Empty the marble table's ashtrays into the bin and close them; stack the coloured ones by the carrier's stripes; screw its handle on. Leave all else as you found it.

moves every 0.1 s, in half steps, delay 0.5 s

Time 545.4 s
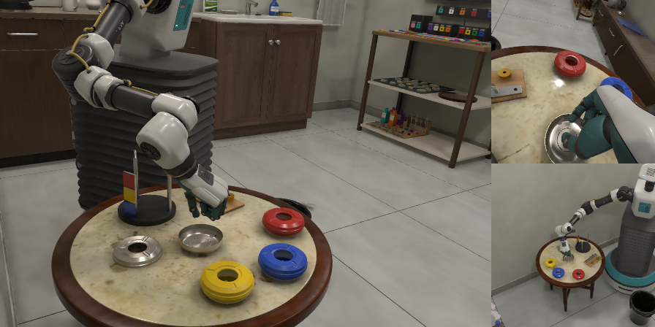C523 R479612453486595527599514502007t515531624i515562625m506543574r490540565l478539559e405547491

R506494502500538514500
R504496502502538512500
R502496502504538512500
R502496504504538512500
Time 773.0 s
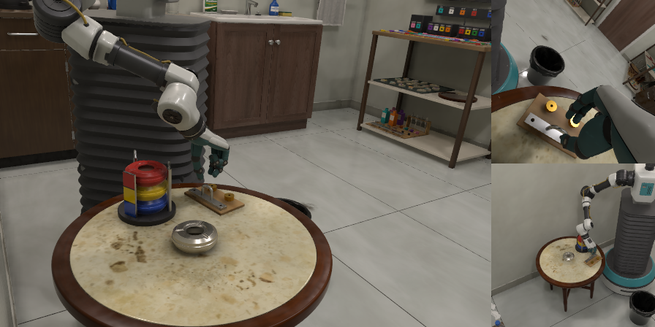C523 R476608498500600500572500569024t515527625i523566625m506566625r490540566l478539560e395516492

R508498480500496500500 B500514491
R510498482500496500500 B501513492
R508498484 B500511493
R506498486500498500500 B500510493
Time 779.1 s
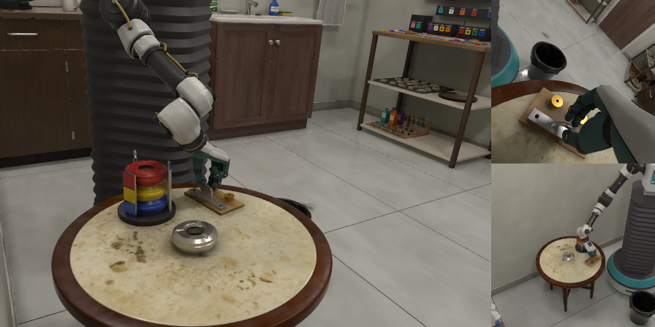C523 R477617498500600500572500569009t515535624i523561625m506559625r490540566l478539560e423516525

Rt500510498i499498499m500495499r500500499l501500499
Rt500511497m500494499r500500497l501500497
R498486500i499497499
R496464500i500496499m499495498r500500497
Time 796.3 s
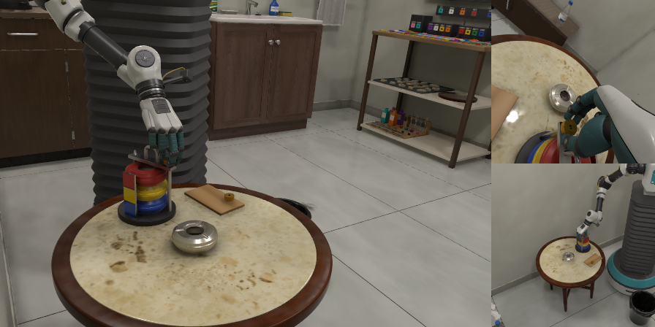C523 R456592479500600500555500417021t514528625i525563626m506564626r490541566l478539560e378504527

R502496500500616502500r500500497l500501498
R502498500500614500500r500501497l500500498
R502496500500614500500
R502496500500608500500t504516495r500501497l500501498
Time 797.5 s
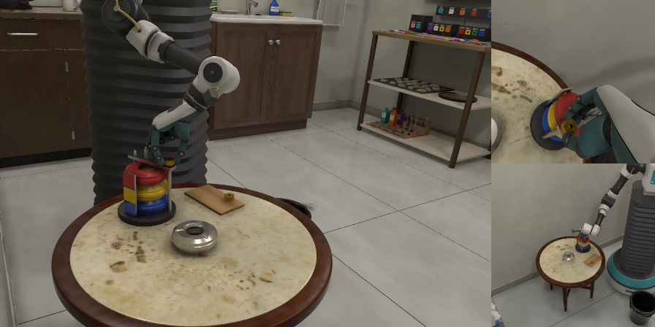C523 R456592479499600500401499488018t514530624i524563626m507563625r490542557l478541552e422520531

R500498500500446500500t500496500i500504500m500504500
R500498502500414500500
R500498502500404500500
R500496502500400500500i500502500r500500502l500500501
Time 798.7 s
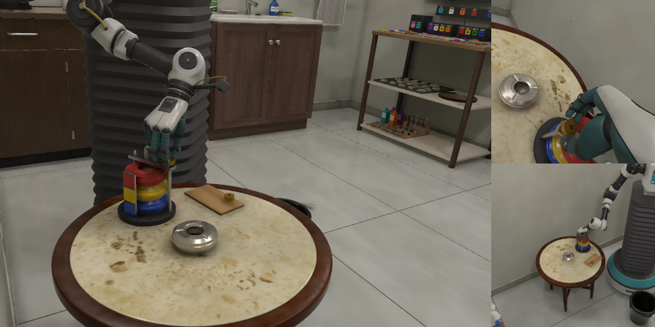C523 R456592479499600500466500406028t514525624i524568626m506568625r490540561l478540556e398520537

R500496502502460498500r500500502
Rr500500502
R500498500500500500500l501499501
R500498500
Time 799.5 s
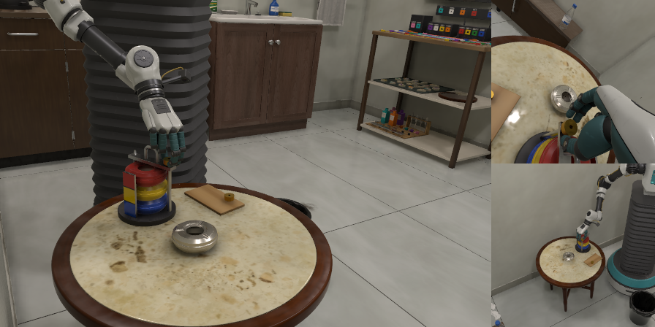C523 R456592479500600500559500419028t515525624i523568625m506568625r490540565l478540558e377503527

R502498500500502500500t501500500i500496500m500496500
R502498500500512500500i500496500m500500499
R502498500500548500500t501507498i500499499m500498499
R502498502500588500500t501515496i500498499m500496498r500500497l500500498
R502498502500610500500t502518495i499496498m500493498
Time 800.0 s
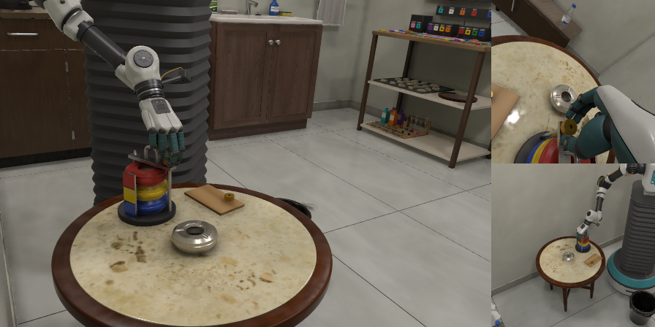C523 R455592479500600500558500419023t515527625i523565625m506565625r490540566l479539559e377503527

R502496502500616502500t502517495i499494498m500493497r500500497l501500497
R502496500500616502500r500500497
R502496500500616502500m499492497r500500497l501501498
R502496500498616502500t503516496r500500497l500500498
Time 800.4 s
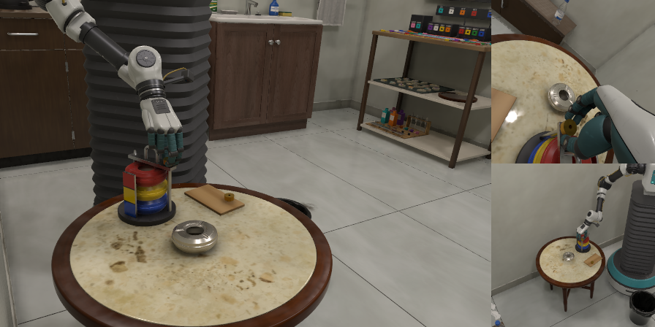C523 R455592478500600500553500415022t515526625i524563626m506564625r490540566l479539559e379505529

R502496500500616502500r500500497l500500498
R502496500500616502500
R502496500500606502500r500501497l500501498
R500494500500568502500
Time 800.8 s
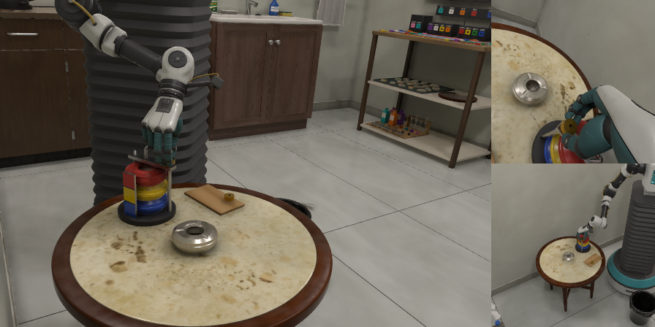C523 R455592479501600500468501405019t514529624i524563625m507563625r490540563l479539556e394518537

R500494500500530500500
Rt504515496r499501499l500501498
hold
hold
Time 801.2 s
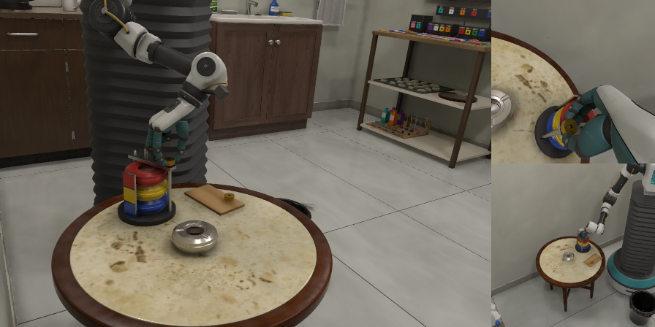C523 R456592479500600500409500459018t514530624i524563625m506563625r490540559l479540554e415521534

Ri498493498r500501499
Rt503511497i499495499m500494498
R500496500500504500500t501504499i500498499m500498499
R500496500500502500500t500499500i500501500m500501500r500499501
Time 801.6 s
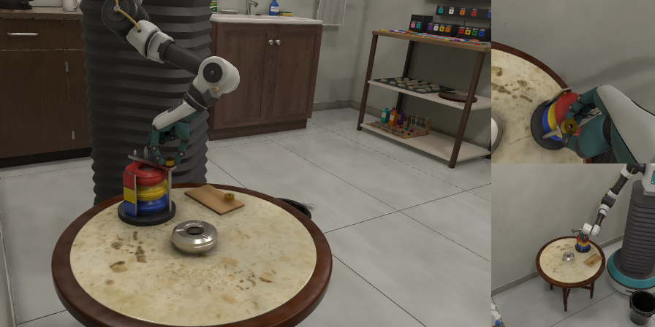C523 R456592479500600500401500489018t514530624i524564625m506563625r491541557l479541552e422520531

R500496500500468500500t500497500i500503500m500503500
R500496500500428500500t500497500i500504500m500503500
R498498504500406500500i500502500
R498498504500400500500t500499500i500499500
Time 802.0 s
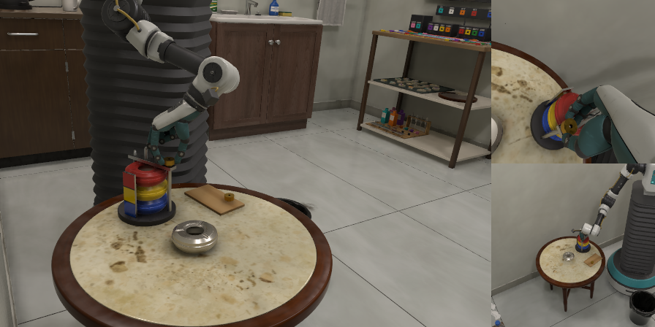C523 R456592479500600500401500489019t514530624i524564625m505563625r490542556l478541551e422520531

R500498502498402500500t500499500i500499500m500501500r500500501l500500501
R500498502498402500500t501499500r500500502l501498503
R500498502500402500500i500501500m501501500r500499506l500498505
R500496502500400500500t501500500l500499503
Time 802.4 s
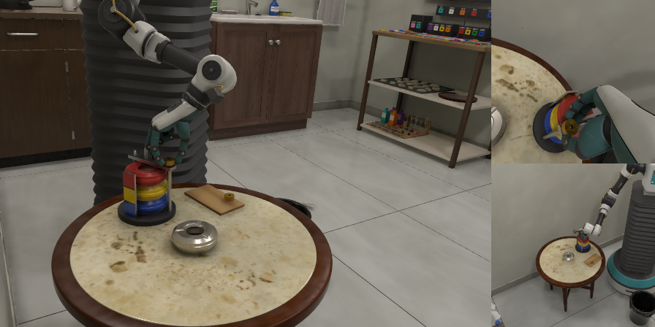C523 R456592478500600500406500467024t514527624i524566625m505566625r490541557l478541551e417521533

R500496502500402498500i500501501r500500503l500500502
R500498502500400498500r500500502l501500502
R500498502502402500500i500501500r500500502
R500498502502408500500l500500502
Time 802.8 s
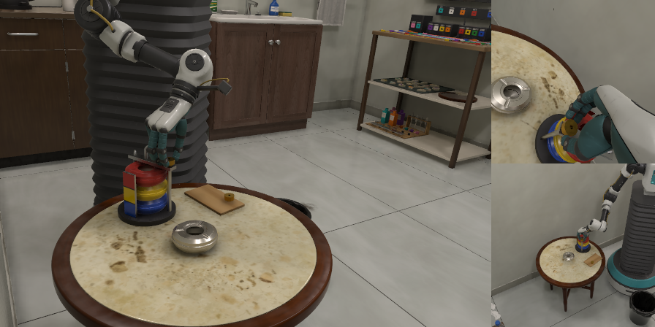C523 R456592479499600500449499414026t514526624i524566625m505567625r490541558l478541552e400521538

R502496502500440498500r500500502l500500502
Rr500500502
Rl500500502
R500498500
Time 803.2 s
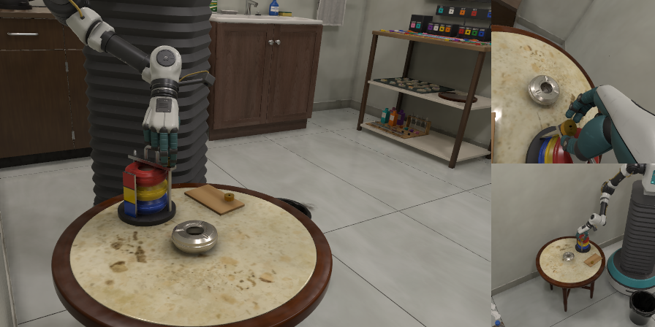C523 R456592479499600499518499402027t515525624i524568626m506568625r490540563l478540556e383511533

hold
hold
Rt500505500i500496500m500495500
hold
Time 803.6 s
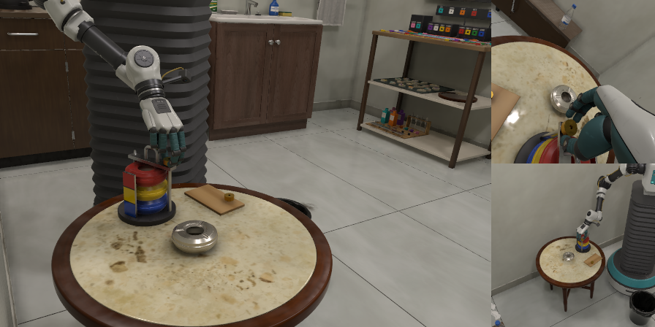C523 R456592479500600499559500419027t515525624i524568625m506568625r490540565l479539558e377503527

R502498500500502500500t500505500i500496500m500495500
R502498500500512500500t501500500i500496500m500496500
R502498502500548500500i500496501m500500499
R502498502500588500500t501507499i499499500m500498499r500500499
R502498502500610500500t501514497i499497499m500496498r500500497l501500498
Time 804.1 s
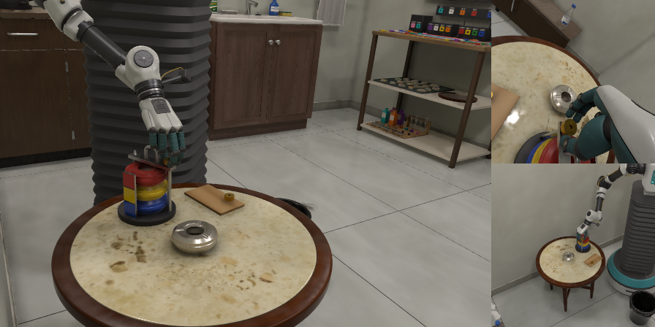C523 R456592479500600499558500419026t515526624i524568625m506567625r490540566l478539559e377503527

R502496502500616500500t502519494i499495497m499492497
R502496502500616502500r500500497l501500497
R502498500500618502500t503518495i499493498m499491497r500500497
R502496500500616502500r500500497l501500498
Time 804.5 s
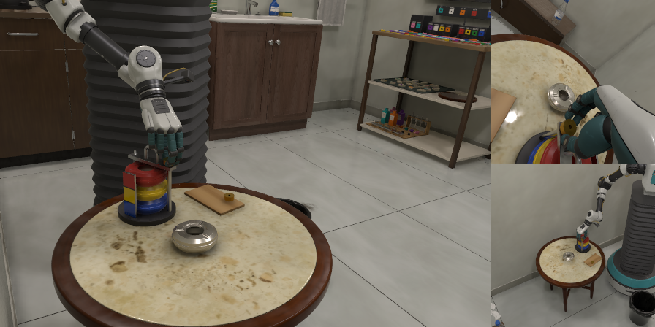C523 R455592478500600500546500411021t515527625i524563626m506563626r490540566l478539559e378505529

R502496500500616502500r500500497l500500498
R502496500500616502500r500500497l500500498
R502496500500610500500
R500496500500570500500r500501497l500501498
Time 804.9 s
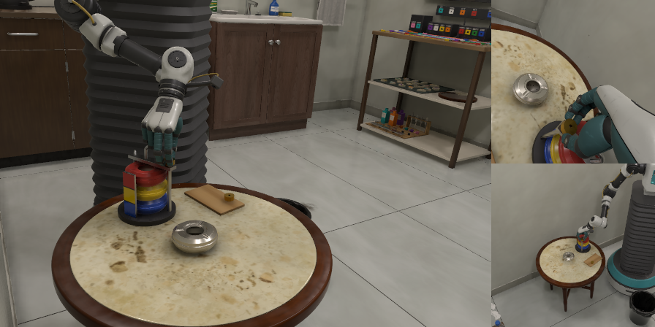C523 R455592479501600500469500405019t514529624i524563625m506563625r490540563l479539557e394518537

R500496500500530500500
hold
Rr499501499l500501498
Rt503512497i499496499m500493498
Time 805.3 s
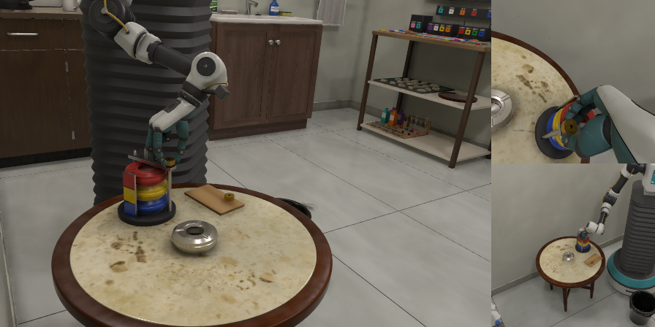C523 R456592479500600500409500458018t514529625i524563625m506563625r490540560l479540555e415521534

R500496502500502500500t501506499i499498500m500496499l500500499
R500496502500506500500t500501500i500499500m500499500r501499500l500499501
R500496500500486500500t500498500i500502500m500502500
R500496500500446500500t500496500i500504500m500504500
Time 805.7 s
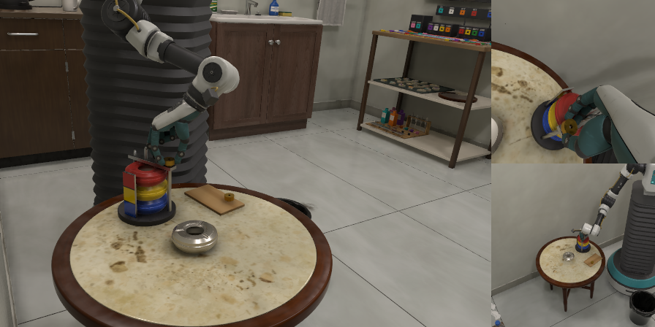C523 R456592479500600500401500489018t514529625i524563625m506563625r490541557l479540553e422520531

R500498502500414500500m500504500
R500498504500402500500i500503500
R500498504500402500500r499500503l501500502
R500496502500402500500t501500500r499499504l501499504
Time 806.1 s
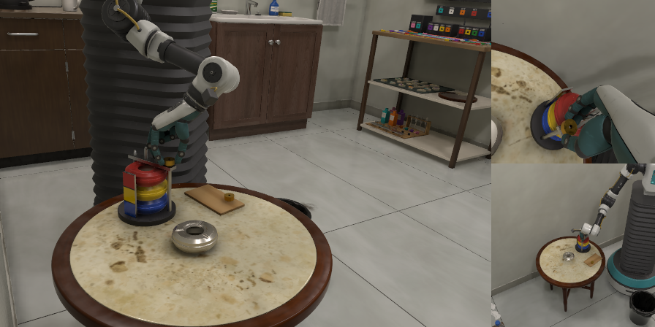C523 R456592479500600500400500490021t514528625i524563626m506564626r490541557l478541552e422520531

R500496500498402500500t501501500l500499503
R500498500498402500500r500501504
R500498502500402500500r500501504l500500502
R500498502500402498500
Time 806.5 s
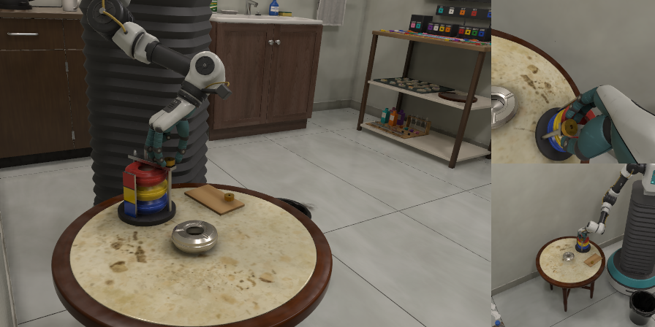C523 R456592479500600500423500436028t514525625i524567626m506568626r491540557l478540552e411522536

R500496502502402498500
R500498502502402500500r500500502l501500502
R502496502500422498500
R500496500500460498500
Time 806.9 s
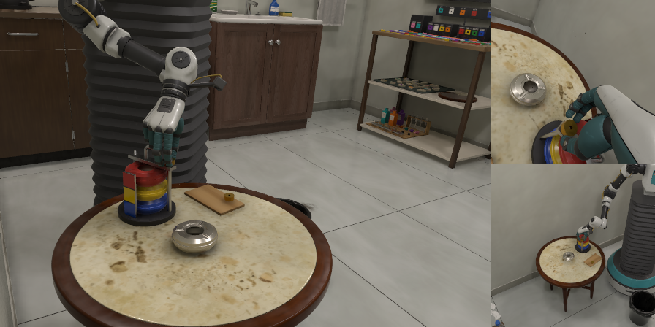C523 R456592479499600500483499401028t514525625i524568626m506568626r490540562l478539556e393518537

Rl500500501
hold
hold
Rt500507500i500494500m501494500
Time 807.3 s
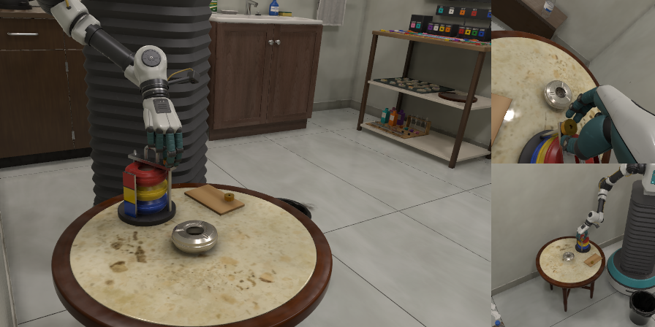C523 R455592479499600500550500414028t515525625i524568626m506568626r490540565l479539558e379506530

R502498500500502500500
R502498500500504500500i500494499m500493499
R502498502500512500500t501505498i499498499m500498498
R502498502500548500500t502512496i499496498m500496497r500500498l500500498
R502498502500588500500t502517494i499493498m500494497r500500497l501500497
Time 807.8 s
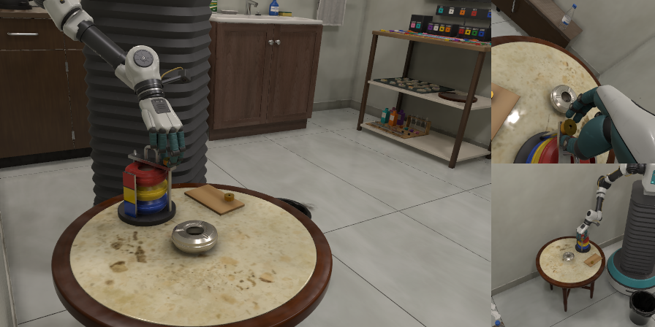C523 R455592479500600500559500419028t515525625i524568626m506568626r490541566l479539559e377503527

R504498502500610500500t503517495i499492498
R504496500500614502500r500500497l501501497
R504496500500614502500r500500497
R504498500498616502500l500500498
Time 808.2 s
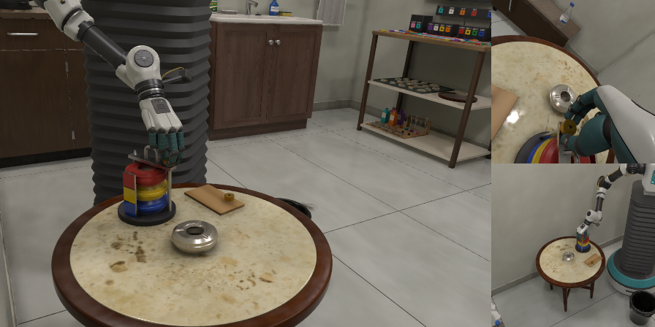C523 R455592479500600500555500417020t514528625i524564626m506563626r490541566l479539559e378504527

R502496500498616502500r500500497l500500498
R502496500500616500500
R502496500500616500500t505516495r500501497l500501498
R502496500500608502500
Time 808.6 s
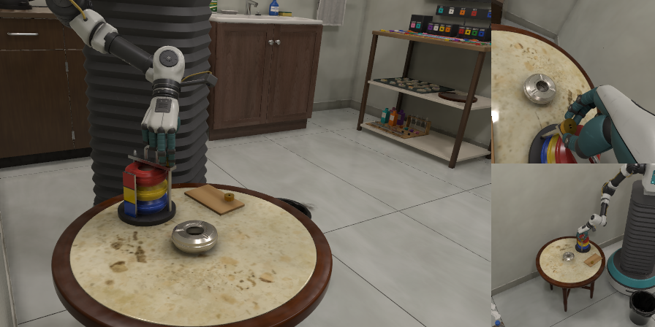C523 R455592479500600500489500401018t513530624i524563625m507563625r490540563l479539556e389516536

R502496500500570502500
Rt506516495r499501498l500501498
hold
hold
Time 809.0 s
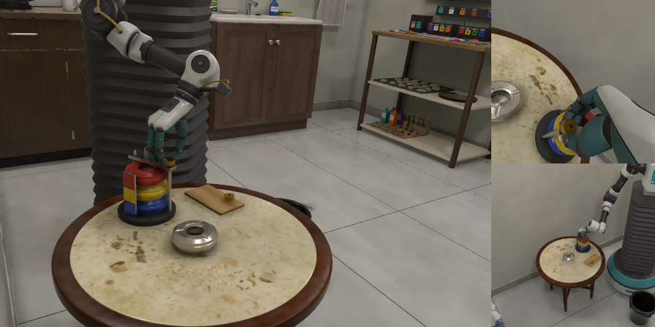C523 R455592479501600500420500441018t513530624i524563625m507563625r490540560l479540554e410522536

R500496498500506500500t502508498i499496499m500497499l500500501
R500496498500502500500t499500500i500499500m500500501r501500501
R500496498500468500500t499498500i500502500m500502500
R500496500500428498500t500496500i500504500m500504500
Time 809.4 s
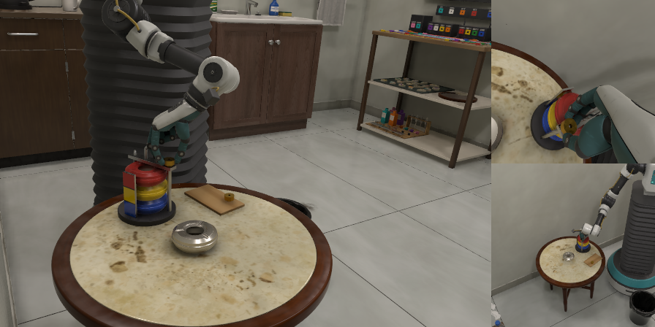C523 R456592479499600500401499488018t513531624i524564625m507563625r490541557l479541552e422520531

R500498502500406498500
R500498502500400500500
R498498502500400500500t501499500r500499502l500499501
R500496502500402500500m500501500r499499504l500500503
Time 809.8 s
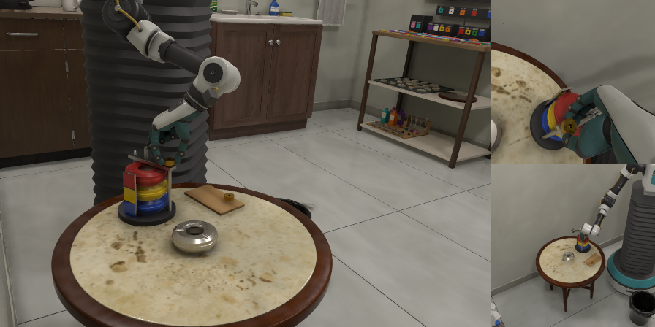C523 R456592479499600500401499490019t513530624i524564626m507563625r490542557l478541552e422520531

R500496500498402500500t501500500l501498505
R500496500498402500500t501500500l500500503
R500498502500402500500r500500502
R500498502500402498500r500500502l500500502
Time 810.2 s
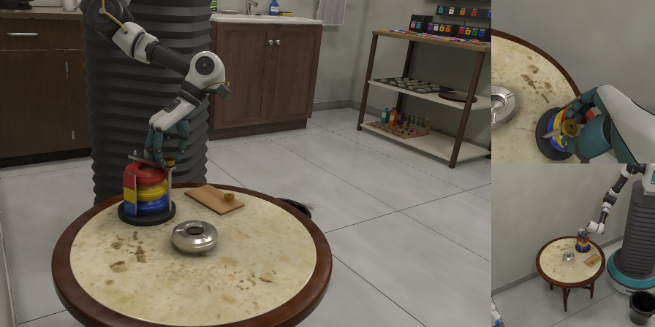C523 R456592479500600500424500436027t513526624i524568626m507567625r491542557l478541552e409522536

R500498502502402498500
R500498502502408500500r500500502
R500496500500440498500r500500502l501500501
Rr500500502
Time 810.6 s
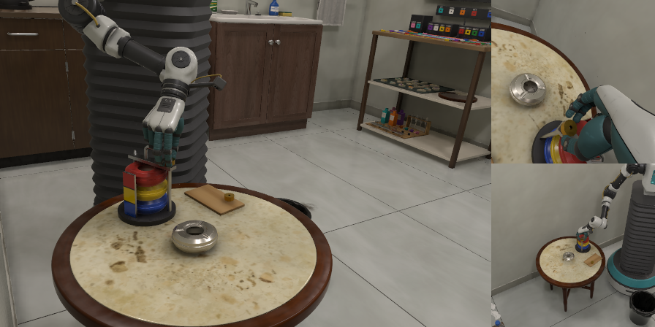C523 R456592478499600500483499401027t514526624i524568626m507568625r490541561l478540556e391517536

Rl500500501
Rr500500501l500499501
hold
Rt500505500i500494500m500495500
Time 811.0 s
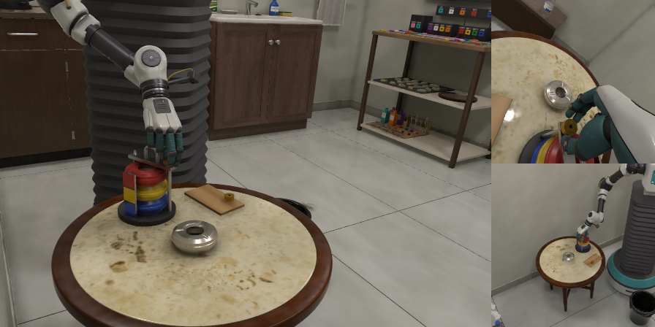C523 R456592479499600500550500413027t515526624i524568626m507568625r490541563l478540558e378505528

hold
R502498502500502502500i500494500m500495500
Rt500501500i499498500m500499500
R502498502500528500500t501507498i499496498m500497498r500500499l501500499
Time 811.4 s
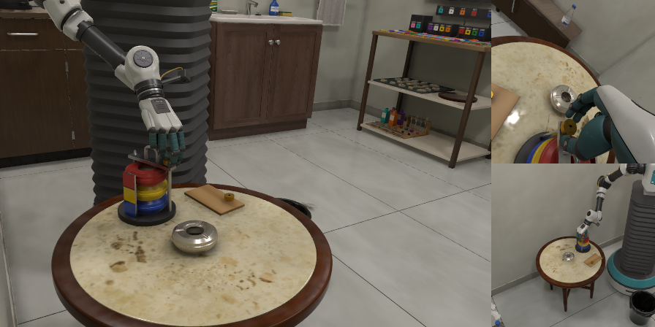C523 R455592479500600500558499419027t515526624i524568626m507568625r490541565l478539559e377503527

R502498500500570500500t502513496i499494497m499495497r500500497l501500497
R502498500500602500500t502517495i499492497m499493497
R502496500500614500500r500500497
R502496500500616500500r500500497l501500497
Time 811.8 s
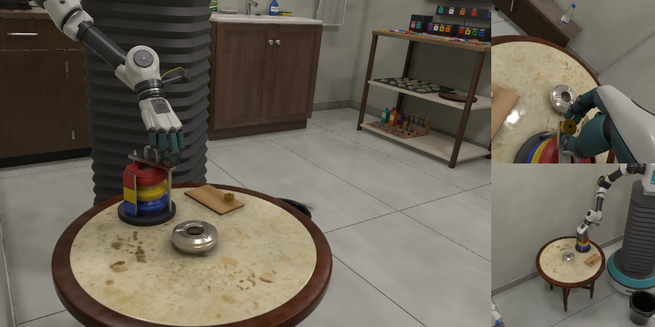C523 R455592479500600500558500418021t514528625i524563626m507564626r490541566l478539559e377503527

R502496500500616502500
R502496500500614502500r500500497
R500496500500616502500r500501497l500500498
R500496500500616502500
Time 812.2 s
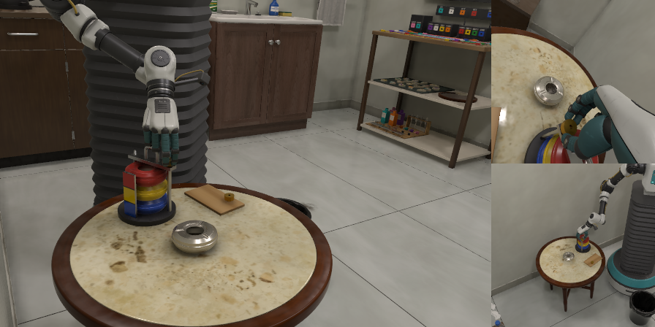C523 R455592479500600500520500402019t515529624i524562625m506564625r490540563l479539557e383511533

R500496500500616502500
R500496502500590502500t503515496r500501498l500501499
R500496502500546502500
R500496502500512500500
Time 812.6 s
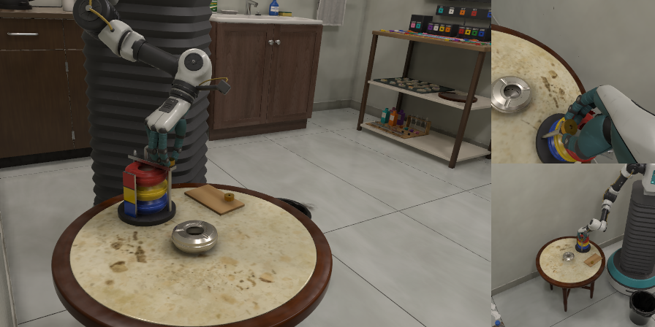C523 R456592479501600500433501425018t514529624i524562625m506564625r490540560l479539554e402521537

Rm500493497r499501499l500501499
hold
R500496500500500500500t502511497i499495499m500494498r500501499
R500496500500504500500t501504499i500498499m500498499r501500500
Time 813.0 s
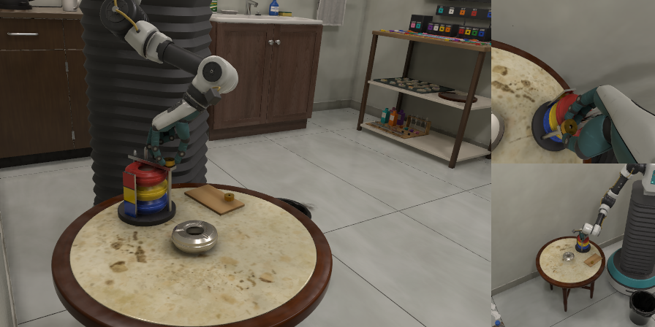C523 R456592479500600500401500486018t514530624i524562625m506564625r490541557l479540553e421520532

R500496502500502500500t500499500i500501500m500501500l500499501
R500496502500468500500t500497500i500503500m500503500
R500496500500428500500t500497500i500503500m500503500
R498496502500406500500
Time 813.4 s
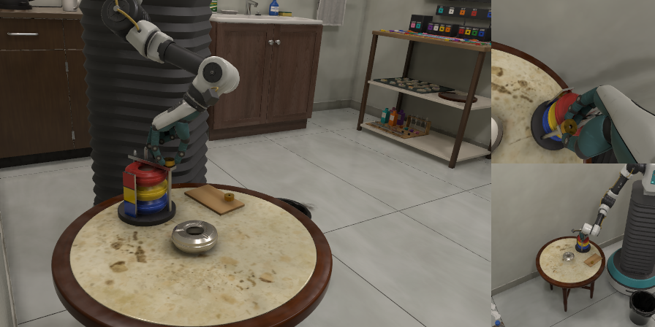C523 R456592479500600500401500488018t514530624i524562625m506564625r490542556l478541551e422520531

R498498504500402500500
R500498502500402500500i500502500r499499502l501500502
R500498500498402500500t501500500i499502500r499499504
R500496500498402498500l501499505
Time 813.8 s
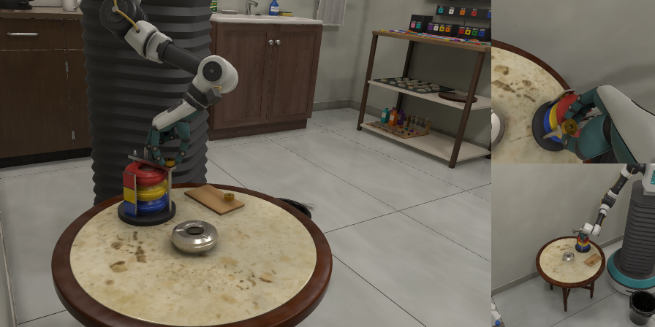C523 R456592479500600500403500474023t514527624i524565625m506566625r491542557l478540552e420520532

R500496502500402498500r500499506
R500496502500402500500l500499504
R500498502500400500500r500499504l500500502
R502498502500402498500r500500502l500500502
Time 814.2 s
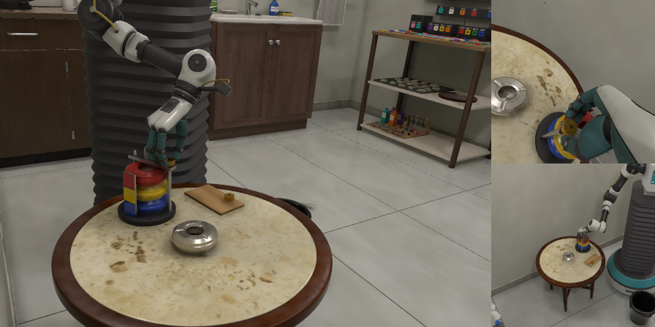C523 R456592479499600500443500418026t514526624i525567625m506568625r490542558l478540553e405521537

R502498500502408498500
R500496500500440498500r500500501
hold
R502498500500498500500
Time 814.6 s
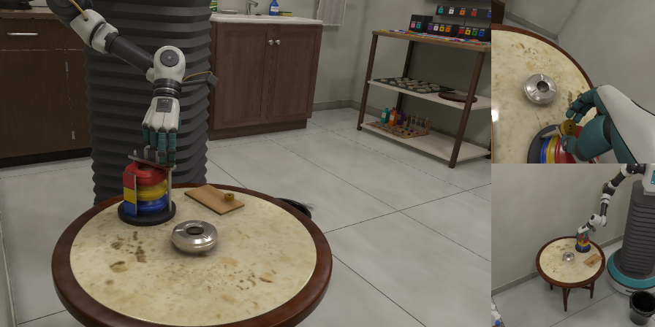C523 R455592479499600500510500400027t515526624i524568625m506568625r490540564l479539558e387514535

R502498500
hold
Rt500504500i500496500m500496500
hold
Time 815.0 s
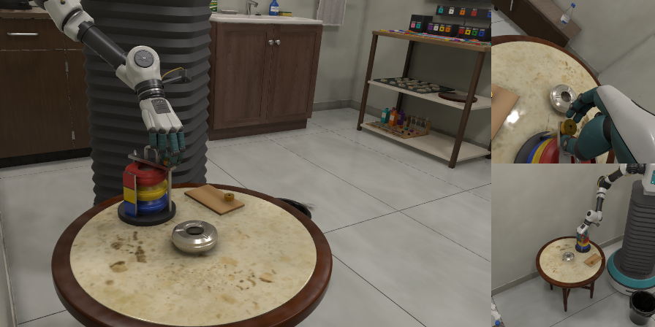C523 R455592479500600499559499419027t515526624i524568625m506568625r490540566l478539559e377503527

R502498502500502500500t500504500i500496500m500496500
R502498502500504500500t500499500i500496500m500495500
R502498502500528500500t500503500i500499500m500499500
R502498500500570500500t501509498i499496499m500497499r500500498l500501498
